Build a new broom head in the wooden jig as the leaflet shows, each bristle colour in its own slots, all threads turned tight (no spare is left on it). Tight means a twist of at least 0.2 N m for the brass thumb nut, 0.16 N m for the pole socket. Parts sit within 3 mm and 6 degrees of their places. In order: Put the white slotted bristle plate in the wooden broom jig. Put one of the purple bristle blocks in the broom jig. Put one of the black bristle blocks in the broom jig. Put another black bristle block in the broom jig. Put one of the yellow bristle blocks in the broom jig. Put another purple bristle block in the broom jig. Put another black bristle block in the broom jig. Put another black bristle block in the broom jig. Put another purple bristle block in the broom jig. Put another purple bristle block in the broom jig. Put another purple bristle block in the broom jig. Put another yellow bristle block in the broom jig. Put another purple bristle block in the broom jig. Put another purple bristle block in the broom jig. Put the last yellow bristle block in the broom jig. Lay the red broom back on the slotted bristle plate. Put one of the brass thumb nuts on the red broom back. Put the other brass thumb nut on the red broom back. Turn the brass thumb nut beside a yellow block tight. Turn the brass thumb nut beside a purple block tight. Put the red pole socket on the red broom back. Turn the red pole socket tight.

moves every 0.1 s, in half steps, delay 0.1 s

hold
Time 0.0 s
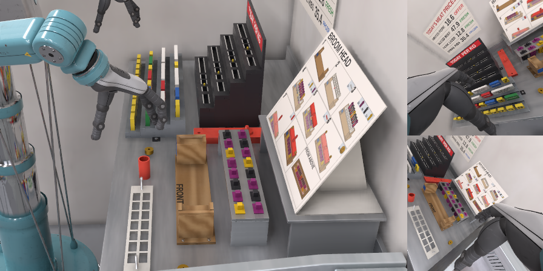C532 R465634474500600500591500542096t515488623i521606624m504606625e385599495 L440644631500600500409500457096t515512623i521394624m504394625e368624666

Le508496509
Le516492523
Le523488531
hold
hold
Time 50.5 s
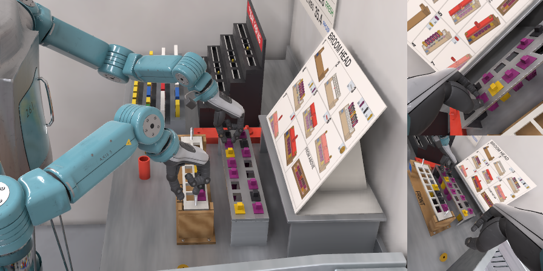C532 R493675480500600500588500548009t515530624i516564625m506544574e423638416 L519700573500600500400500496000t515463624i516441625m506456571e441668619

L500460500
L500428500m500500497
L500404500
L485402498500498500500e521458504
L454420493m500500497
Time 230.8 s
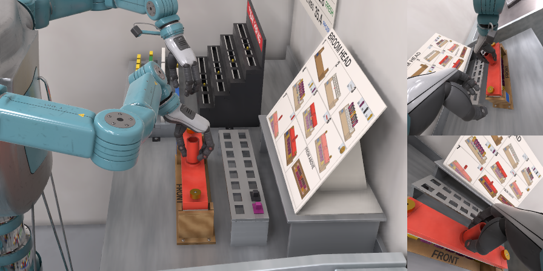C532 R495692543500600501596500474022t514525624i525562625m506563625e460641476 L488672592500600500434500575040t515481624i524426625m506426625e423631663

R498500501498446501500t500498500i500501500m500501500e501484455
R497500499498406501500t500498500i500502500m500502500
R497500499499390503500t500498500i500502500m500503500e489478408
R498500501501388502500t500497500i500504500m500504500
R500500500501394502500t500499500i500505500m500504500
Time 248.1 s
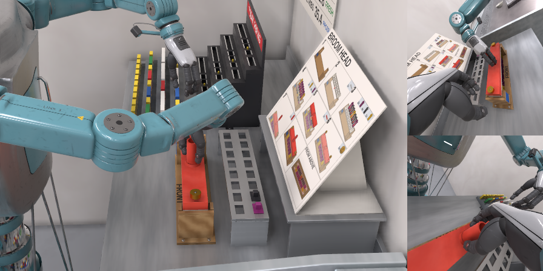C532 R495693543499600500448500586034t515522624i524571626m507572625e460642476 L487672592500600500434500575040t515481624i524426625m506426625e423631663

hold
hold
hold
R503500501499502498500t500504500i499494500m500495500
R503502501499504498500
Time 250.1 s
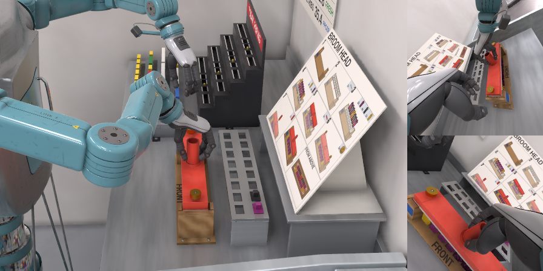C532 R495693542500600500600500502022t514526624i524562625m506564626e459644469 L488672592500600500434500575040t515481624i524426625m506426625e423631663

R498498501497582499500t501507498i499497499m500496498
R498498501497540499500t500499500i500501500m500501500
R498498501498482501500e501490486
R498500501500430500500t500498500i500501500m500501500
R497500499500402500500t500498500i500502500m500502500
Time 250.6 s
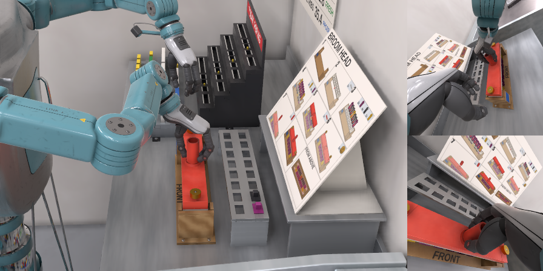C532 R495693543500600500598500479025t514524624i524564625m507565626e459645477 L488672592500600500434500575040t515481624i524426625m506426625e423631663

R499500498499394503500t500496500i500504500m500504500e490478413
R500500500499392503500t500495500i500510500m500508500
R500500500501392502500t501501500i500505500m500502500
R499500498501400502500t501501500i500504500m500502499e492470460
R501500497503410501500t501502500
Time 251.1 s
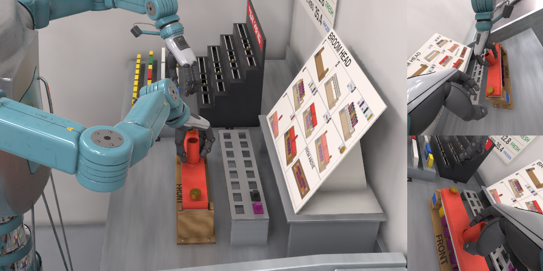C532 R495693543500600499573501568035t514521624i524572625m507571626e457640458 L487672592500600500434500575040t515481624i524426625m506426625e423631663

R503498501503424501500i499500500
R503498501502454499500m500501500
hold
hold
hold
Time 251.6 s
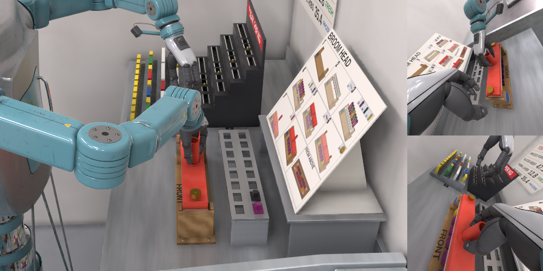C532 R495693543500600500536500593035t515522624i523572625m507571625e456637455 L487672592500600500434500575040t515481624i524426625m506426625e423631663

R500502500
hold
R497502499
R497502499
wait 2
R502500499500502500500t500503500i500497500m500497500
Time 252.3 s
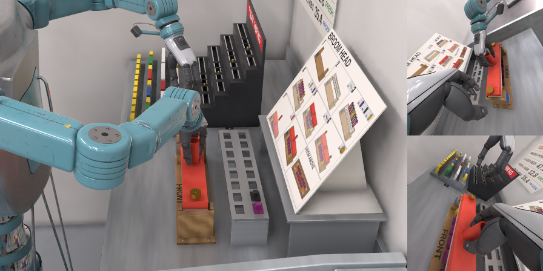C532 R495693543500600500537500593035t515522624i523572625m507571625e456637455 L487672592500600500434500575040t515481624i524426625m506426625e423631663

Rt500505500i500495500m500496500
R500500500500504500500m500496500
R500500500500504500500t500504500i500495500m500496500
R500500500500504500500t500501500i500495500m500496500
R500500500500508500500t500499500i501500500m500495500
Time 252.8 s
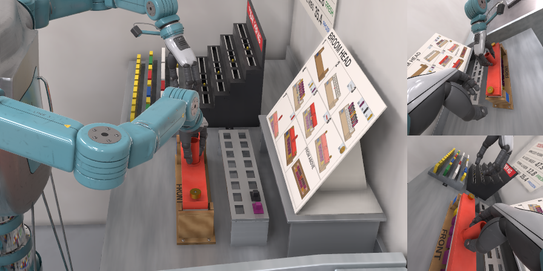C532 R495693543500600500539500592026t515526624i524567626m507567625e456637455 L487672592500600500434500575040t515481624i524426625m506426625e423631663

R500500500500530500500t500504499i500498499m500499499
R499500498498552501500t501511497i499496498m500497498e503490501
R500500500500564500500t502514497i499494498m500497498
R501498502500568500500t502511498m500496499
R501498502502570499500
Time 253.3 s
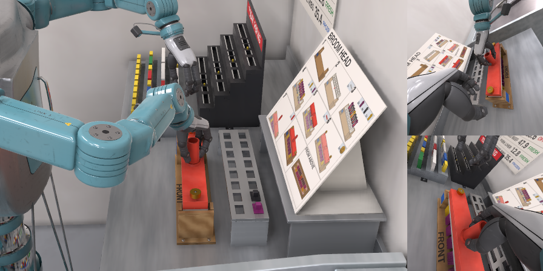C532 R495693542500600499575501566023t514528624i524566625m507566625e457637456 L487672592500600500434500575040t515481624i524426625m506426625e423631663

R501498502502570499500t503512497i499493498m499495498
R501498502500568500500t503511497i499494499e510508540
R501498502500568500500t503513497i499493499m499495498
R501498502500568500500t503515496i498492498m500494498
R498498501500570500500
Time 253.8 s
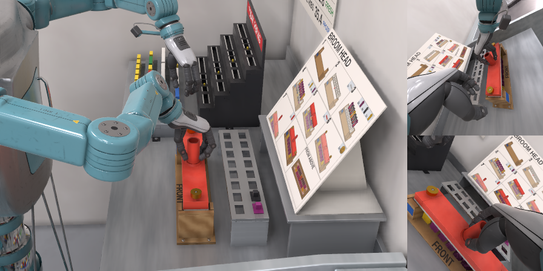C532 R495693542500600500599500515022t514528624i524566625m506565624e459640465 L488672592500600500434500575040t515481624i524426625m506426625e423631663

R498498501500570500500e506506564
R499498503499564498500t503512497i499494498m500496498
R500498500499542498500t502504499i500498499m500498499
R500498500500512500500t502499500i500501500m499500500
R500498500501462502500t502498500i500502500m500501500
